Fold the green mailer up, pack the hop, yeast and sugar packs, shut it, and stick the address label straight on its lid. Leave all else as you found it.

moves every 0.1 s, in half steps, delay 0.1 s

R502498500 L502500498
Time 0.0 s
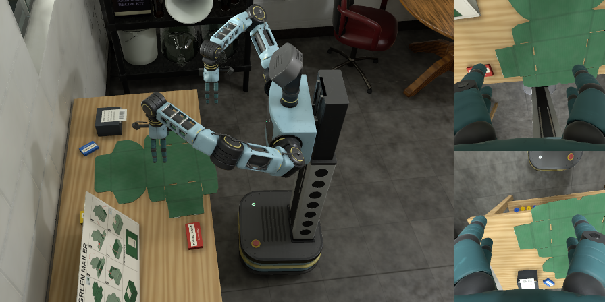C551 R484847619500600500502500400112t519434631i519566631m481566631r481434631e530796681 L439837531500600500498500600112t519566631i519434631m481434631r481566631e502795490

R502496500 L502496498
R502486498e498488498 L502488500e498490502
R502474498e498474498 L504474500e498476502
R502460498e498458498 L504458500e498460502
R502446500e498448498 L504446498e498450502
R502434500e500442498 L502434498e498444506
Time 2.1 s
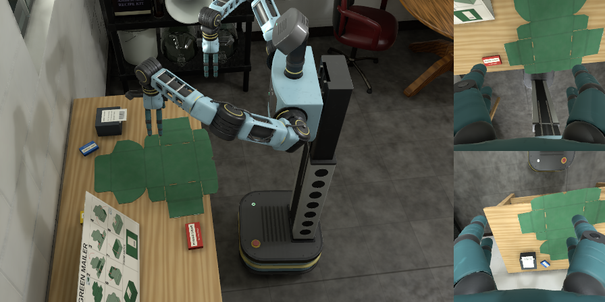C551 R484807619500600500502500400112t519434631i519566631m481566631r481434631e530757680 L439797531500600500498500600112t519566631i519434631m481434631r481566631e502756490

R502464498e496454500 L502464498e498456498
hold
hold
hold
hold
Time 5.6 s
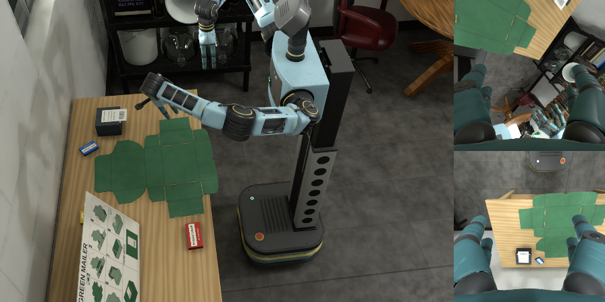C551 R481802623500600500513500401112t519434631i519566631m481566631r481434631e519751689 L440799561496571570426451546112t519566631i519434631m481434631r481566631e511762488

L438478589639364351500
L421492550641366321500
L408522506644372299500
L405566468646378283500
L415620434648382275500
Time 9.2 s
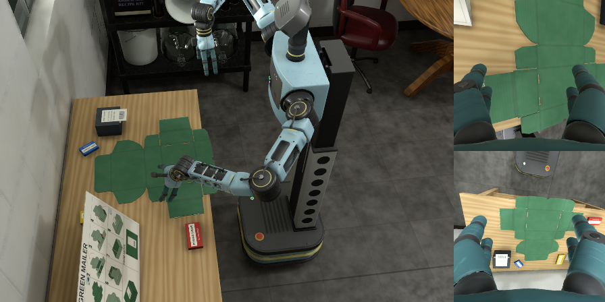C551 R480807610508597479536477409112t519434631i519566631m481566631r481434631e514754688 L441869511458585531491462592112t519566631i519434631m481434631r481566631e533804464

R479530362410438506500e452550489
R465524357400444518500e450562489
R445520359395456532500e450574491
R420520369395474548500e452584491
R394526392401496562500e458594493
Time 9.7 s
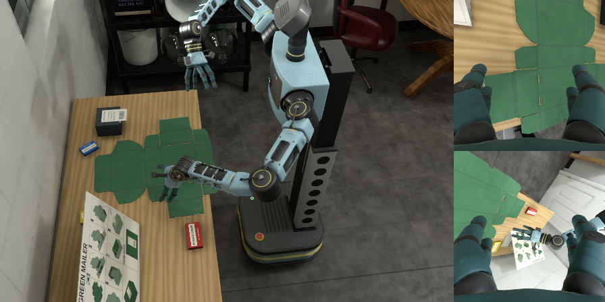C551 R472811580515568428569440458112t519434631i519566631m481566631r481434631e504765685 L441869511458585531491462592112t519566631i519434631m481434631r481566631e533804464

R369542422417520574500e466602495
R351564459437542577500e474608494
R350584493457568565500e484610498
R358608527477588544500e496610500
R379636562498598522500e506612500
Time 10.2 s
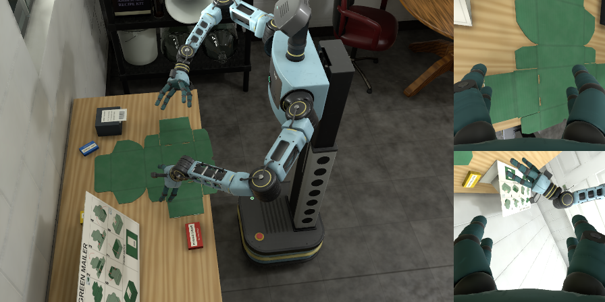C551 R443822570470529409582460460112t519434631i519566631m481566631r481434631e498786684 L441869511458585531491462592112t519566631i519434631m481434631r481566631e533804464

R408660594516600506500e516608502
R440678617534594493500e522598502
R474684631548582485500e526588502
R506678630554568479500e528574501
R528658619554554475500e526562502
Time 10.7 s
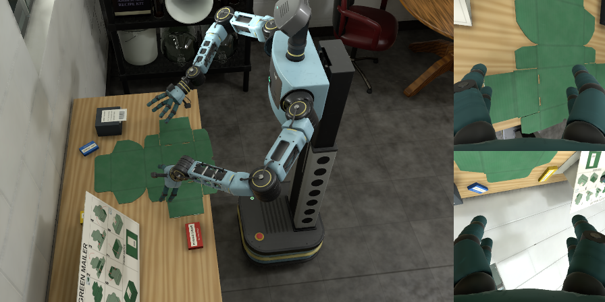C551 R429856592426544449543473414112t519434631i519566631m481566631r481434631e503804684 L441869511458585531491462592112t519566631i519434631m481434631r481566631e533804464

R540628601548540475500e522548500
R539596577538528477500e518536500
R531560549524518484500
R519532528
hold
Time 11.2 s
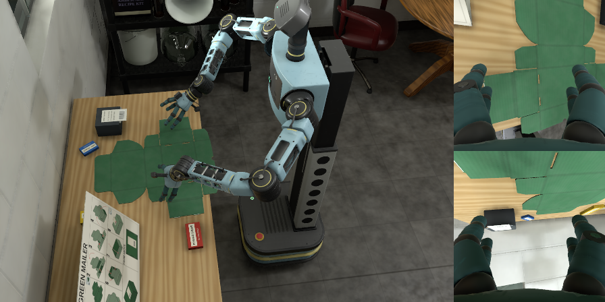C551 R435875608426563476522490403112t519434631i519566631m481566631r481434631e506811685 L441869511458585531491462592112t519566631i519434631m481434631r481566631e533804464

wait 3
R502498500
hold
R504496500
hold
hold
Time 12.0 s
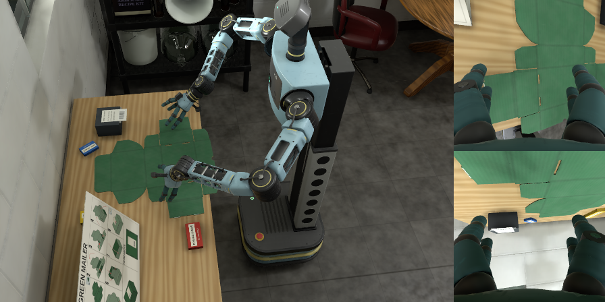C551 R436875608426564477522491403112t519434631i519566631m481566631r481434631e507811685 L441869511458585531491462592112t519566631i519434631m481434631r481566631e533804464

hold
R500502500t500501500i500499500m500499500r500501500 L500502500t500499500i500501500m500501500r500499500
R488518496t500503501i500496502m500496502r500504502 L494522504t500497501i500505502m500505502r500495502
R476538490t500509503i500485504m500485504r500515504 L486544510t500490503i500515504m500515504r500485504
R464552487t500503501i500496501m500496501r500504501 L480560514t500497501i500504501m500504501r500496501
R460558485t500510502i500485503m500485503r500515503 L478568516t500490502i500515503m500515503r500485503
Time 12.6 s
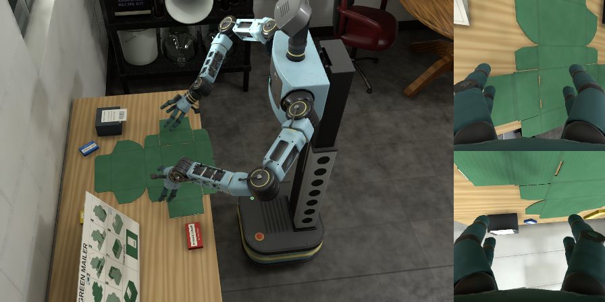C551 R432880607426564477522491403101t519440633i519557634m481557634r481443634e505814682 L439875513458585531491462592100t519559633i519443634m481443634r481557634e531806466

R458558485t500499498i500503497m500503497r500497497 L478570516t500501498i500497497m500497497r500503497
R460558485t500499498i500503497m500503497r500497497 L480570516t500501498i500497497m500497497r500503497
R462556487t500499498i500505497m500505497r500495497 L482566516t500501498i500496497m500496497r500504497
R464552487502500500500t500502499i500500498m500499498r500501498 L482562516t500498499i500501498m500501498r500499498
R468548489t500504499i500497499m500497499r500503499 L482554514t500496499i500503499m500503499r500496499
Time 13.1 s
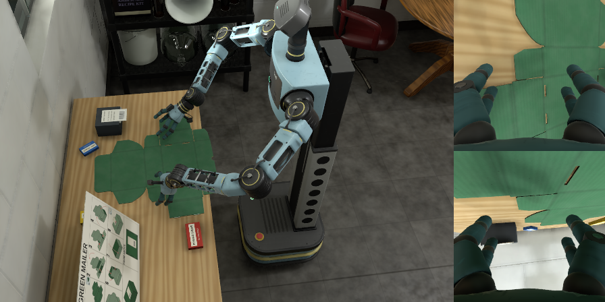C551 R424892604426564477522491403099t519442631i519558631m481558631r481442631e502820673 L435889516458585532491462592098t519557631i519443631m481443631r481557631e525813474

R472540491t500504500i500496500m500496500r500504500 L486548512t500496500i500504500m500504500r500496500
R482534494i500496501m500496501r500504501 L492540510t500497501i500506501m500506501r500494501
R498526498t500510502i500484502m500484502r500516502 L502530510t500489502i500517502m500517502r500484502
R528518505500502500500t500502500i500498500m500498500r500502500 L526520514t500499500i500501500m500501500r500499500
R558508511t500507500i500490500m500490500r500510500 L548510513498502500500t500495500i500508500m500508500r500492500
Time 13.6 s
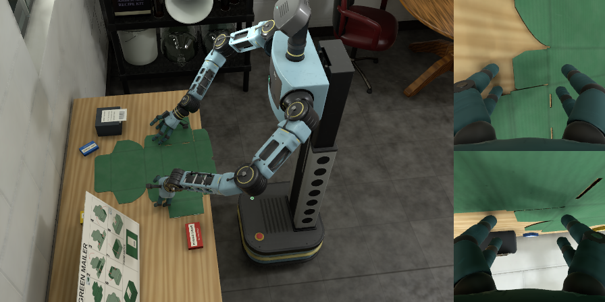C551 R421899603427564478521491403080t519451632i519547632m481547632r481453632e501824667 L434897518458585531491462592078t519549632i519454632m481455632r481546632e523818478

R572502515500504500500t500497499i500505499m500505499r500495499 L560502515t500503499i500494499m500493499r500506499e527490469
R576500515500504500500m500505499r500495499 L564502515500504500500t500502499i500495499m500492499r500505499e527490469
R572500517498504500500t500495499i500506499e525500534 L562500515502504500500m500490498
R568500517500504500500 L560502513502506498500m500490498
R562500515500504500500 L556502513
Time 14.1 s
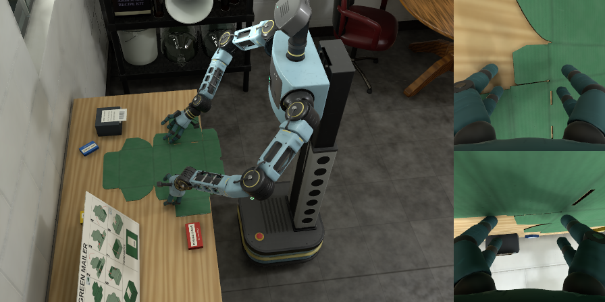C551 R435899606426564480519491402087t518448631i519552631m481551631r481448631e507824675 L445897521458585532494462592087t519552631i519449631m481450631r481551631e529815472

R554500511500504500500t501498500 L550502511m500493499
R536494507 L536496509m500494499
R520486504 L522488506502502500500
R506470502 L508472502
R502454502i500499500m500499500r500501500 L500456502t500499500i500501500m500501501r500499500
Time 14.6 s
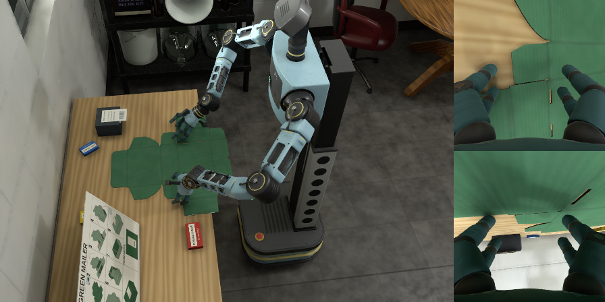C551 R442897607426564481517491402090t519446631i519552631m481552631r481448631e509824678 L451895522459585533495462592087t519552631i519448631m481444630r481552631e533814469

R512450502t500505501i500493501m500493501r500507501 L496452508504502498500t500495501i500507501m500510502r500493501
R530456501t499504500i500498500m500499500r500501500 L494460518508502494500t500490501i500514501m500518502r500486501
R562468503502496500500t499506501i500491501m500492501r500508501 L491474530514504490500t500498500i500502500m500506500r500498500
R592480504502494502500t500502499i500500499m500500499r500500499 L485486540520506488500t500495500i500507500m500507501r500493500
R620488504504492502500t500504500i500493500m500493500r500507500e533494533 L481496546522508486500t500487499i500518498m500517499r500482498
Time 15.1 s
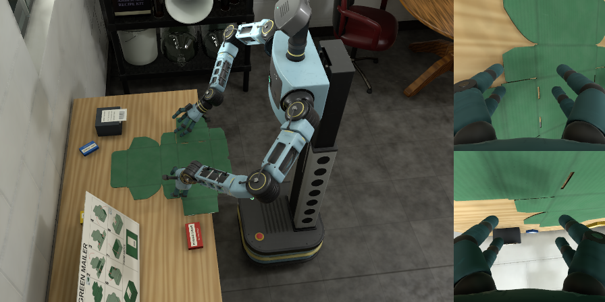C551 R449890607426564480519492402078t518452632i519546632m481546632r481454632e512821683 L449889526464585539495457590073t519546632i519456632m481455632r481544632e531813469

R636492503504490502500t500501499i500502499m500501499r500499499 L481500548524508486500t500497500i500504500m500505500r500496500
R644494499504490502500 L481502548524508486500t500490499i500514498m500516498r500486498
R646496493504490500500t500501500i500501500m500500499r500500499 L481504548524508486500t500503500i500493500m500495500r500507500
R644504477504490502500m500499500r500501500 L481504550524508488500m500495500r500506500
R637516459504490502500t500502500 L481504550524508486500t500502500i500494500m500495500r500506500
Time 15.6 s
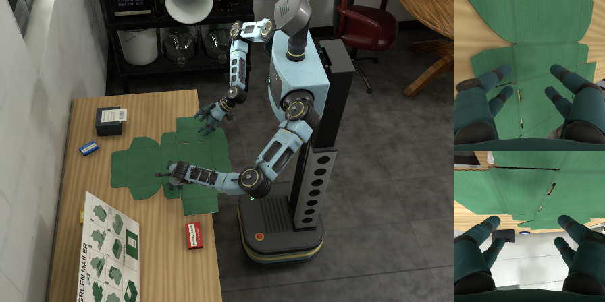C551 R477889606427565478525495403076t518454631i519546631m481545631r481454631e520822688 L445889536475580554495443582059t519538631i519464631m481464632r481536631e525818477

R629526440504490502500t500505500i500493500m500493500r500507500e517564456 L481506548524508486500
R623532428504490500500t500503500i500497500m500498500r500502500e513574438 L479506548524508486500t500496500i500503500m500503500r500497500
R619534420504490500500t500507500i500491500m500490500r500510500 L479508548524508486500t500493499i500511499m500511499r500489499
R616536418504490500500t500501500i500499500m500499500r500501500 L481510546524506488500t500497500i500504500m500503500r500496500
R611534422504490500500 L485518540520504490500t500493499i500511498m500511498r500489498
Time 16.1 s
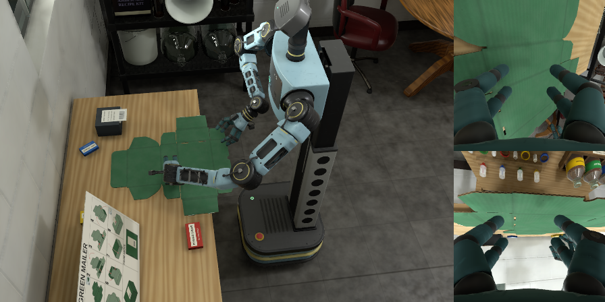C551 R501895592428565475532498405063t518460631i519539631m481539631r481461631e524837677 L441891546487572568493431572049t519533631i519468631m481468631r481532631e517823490

R603532430502490500500t500499500 L491528530514504492500t500501500i500498500m500498500r500502500
R581534446502490502500 L498538518508502496500m500497500
R557542467500488502500 L500538510
R532560491498482504500e504508486 L502530504500498500500
R516578510496476506500e494496500
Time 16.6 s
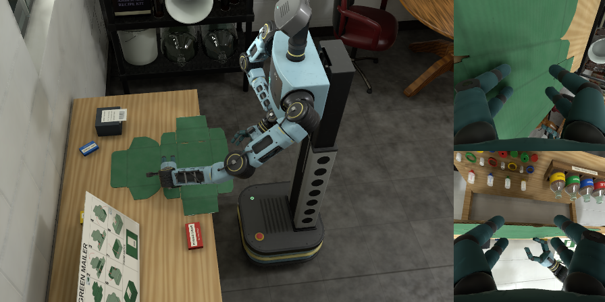C551 R516903582429564470539500408066t518459631i519541631m481541631r481459631e529845666 L440897550491568573491427567051t519534631i519467631m481467631r481533631e513825502

R504588522496474508500
R494586526496476508500
R480568520496480506500 L502502502i500496501m500496501
R466546511
R446524501 Li500495501m500495501
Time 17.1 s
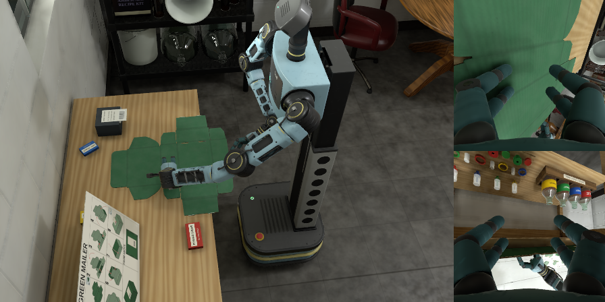C551 R515918585431559458552500415066t518459631i519541631m481541631r481459631e528844667 L440897550490568572491427568049t519534631i519469631m481469631r481533631e513825502

R434510495500496500500 Li500494501
R446502495 Lm500494501
R468498497 Li500493501
Lm500493501
Li500492501
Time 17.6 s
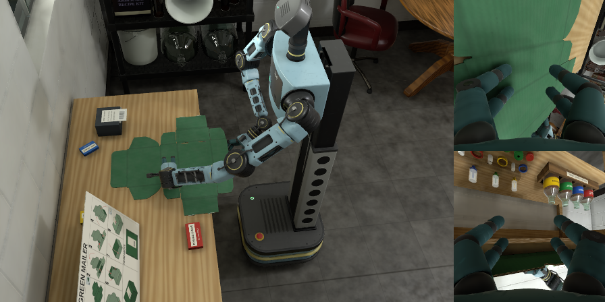C551 R505919584432559457554500416066t518459631i519541631m481541631r481459631e524842667 L440897550490569572491427568050t519534631i519468631m481468631r481533631e513825502

Lm500492501
Li500492501
Li500491501m500491501
hold
R500502500
Li500490500m500491500
Lm500490500
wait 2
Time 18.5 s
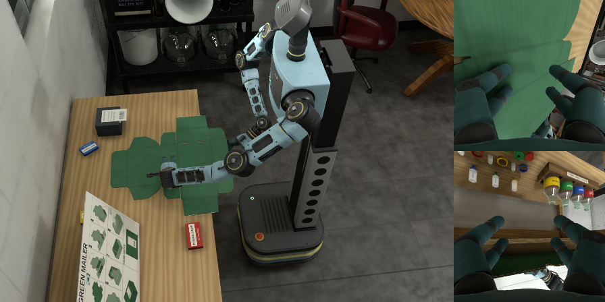C551 R505920584432559457554500416066t518459631i519541631m481541631r481459631e524842667 L440897550490568572491427568051t519534631i519467631m481467631r481533631e513825502

R496464488502510498500e490496500 Li500490501m500490501
R490428478504520494500e486494498
R483398464506530488500e486498488
R479388456508536484500e488506474 Li500490501m500490501
R477390452508538480500e487512458
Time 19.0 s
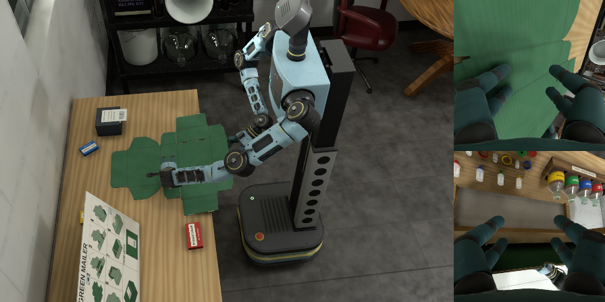C551 R503907580430563467542500409066t518459631i519541631m481541631r481459631e522842666 L440897550490568572491427568052t519534631i519467631m481467631r481533631e513825502

R477398452510538476500 Li500489500
R471402457509534472500 Lm500489500
R467404461509530470500
R459402467509524468500
R451400471509520468500
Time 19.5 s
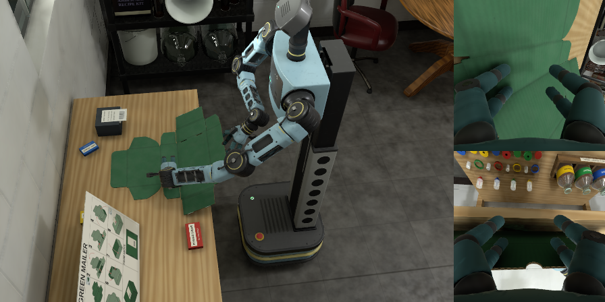C551 R497887573438577487519499402066t518459631i519541631m481541631r481459631e519844655 L440897550490568572491427568052t519534631i519466631m481467631r481533631e513825502

R446406477507512470500 Li500489501m500489501
R444416481506506474500
R436422485504502476500
R428424487504502478500r500500501
R420428486504500480500
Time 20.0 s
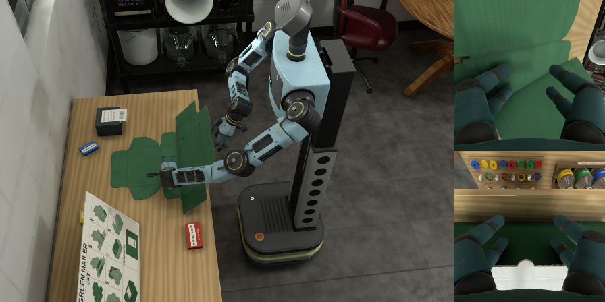C551 R486871569453588493514500401066t518459631i519541631m481541631r481459631e512842647 L440897550490568572491427568052t519534631i519466631m481467631r481533631e513825502

R412432486504500482500m500501500 Lm500488500
R406440486502500484500 Li500488500
R408448486502500484500
R430464489
R462480495r500501499
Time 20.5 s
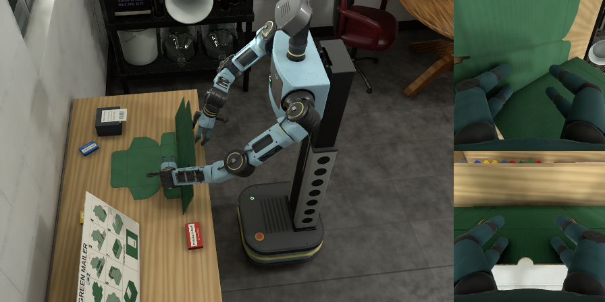C551 R468859567464593495514500401066t518459631i519541631m481541631r481459632e503835639 L440897550490568572491427568052t519534631i519467631m481466631r481533631e513825502

R508504502
R548522507
R586542514500500502500
R612556518
R624564520500500494500 Li500487500m500487500
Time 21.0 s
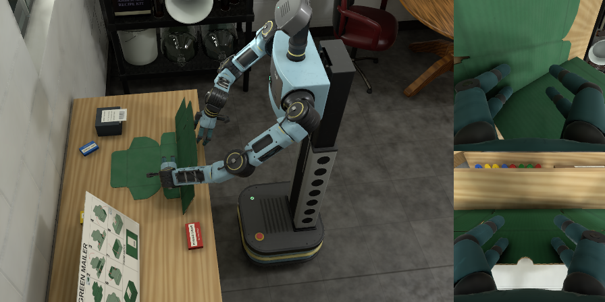C551 R477864568464593495514500401066t518459631i519541631m481541631r481460631e507839642 L440897550490568572491427568052t519534631i519467631m481467631r481533631e513825502

R628564520502500486500r500499500
R618550518504500480500
R604532516504500476500
R574508513504500478500
R544490509504500480500i500501500r500499500
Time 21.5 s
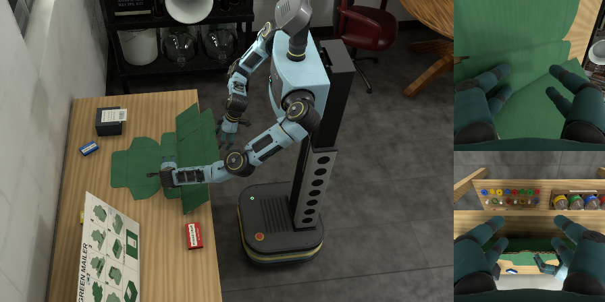C551 R500873571475597496514500401066t518459631i519541631m481541631r481459631e516845645 L440897550490568572491427568052t519534631i519466631m481466631r481533631e513825502

R502468506e484492488
R466450503t500499500m500501500r500499500e452472489
R430432499500500500500i500501500r500499500e422446491
R408418500t500498500i500502500m500502500r500498500e410430494 Lm500487501
R400412498500500504500e408418498
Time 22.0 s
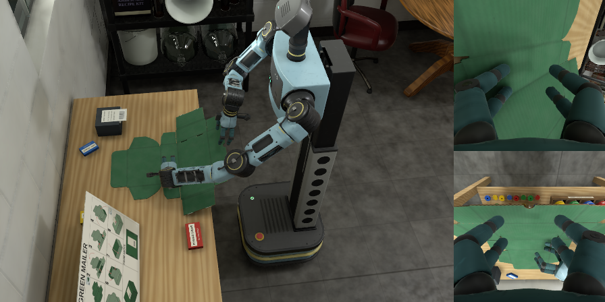C551 R493863572479598497514500401068t518458631i519542631m481542631r481458631e507839644 L440897550490568572491427568052t519534631i519466631m481466631r481533631e513825502

R406418500i500501500m500501500r500499500e416412502
R434440499e440432505
Re466458505
hold
R496496500
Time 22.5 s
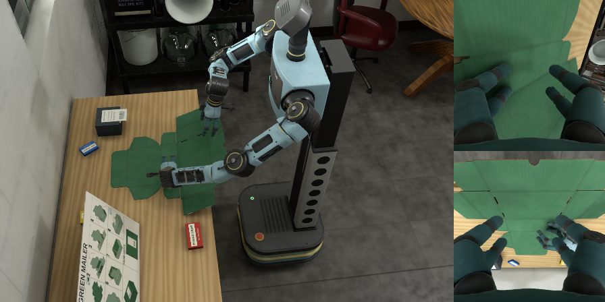C551 R481852572478598497514500401070t518457631i519543631m481543631r481457631e496827644 L440897550490568572491427568052t519534631i519466631m481466631r481533631e513825502

hold
hold
R492536498498500504500e494488518 L500482480t500501500i500486500m500485500r500502500
R484574496498500508500e489480528 L497460460
R474610494498502512500e497490532 L497448434i500487500
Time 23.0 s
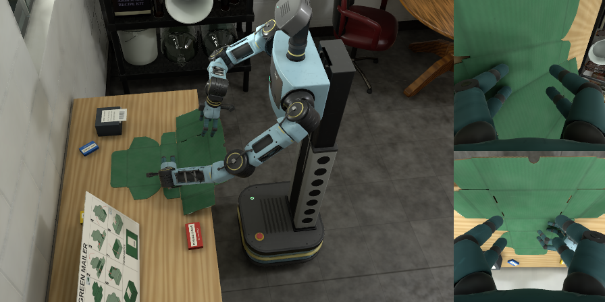C551 R479856572476597497514500401070t518457631i519543631m481543631r481457631e495825646 L440895548490569572491427568061t519535631i519458631m481458632r481534631e514824499

R468626495498502516500e508506524 L500448416i500498500m500496499
R456630495496500518500 L504456394t500499500i500499500m500498500r500499500
R444626493496500518500 L504464380t500493499i500512500m500511500r500489499
R434614493496498518500 L500474382500498504500t500499500i500504500m500504500r500499500
R436598493496498520500 L494486398498494512500i500510500m500511500
